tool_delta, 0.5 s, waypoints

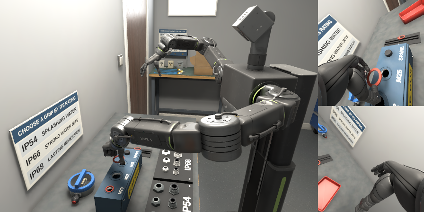R -41 275 1136, 0 100 0, -99 0 -10, 81, tips 13 -10 103, 18 89 104, 3 90 105, -11 90 102, -24 88 86. L -153 487 653, 0 100 0, 63 0 -77, 24, tips 13 -14 90, 14 -64 91, 5 -37 56, -8 -35 50, -18 -34 45. Base. Camera 590, 0 38 93, 100 -1 0

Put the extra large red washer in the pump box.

R499501500500500500500 L471538520499499481485t500499500i501504499m500500500r500500500l500500500 B500499500
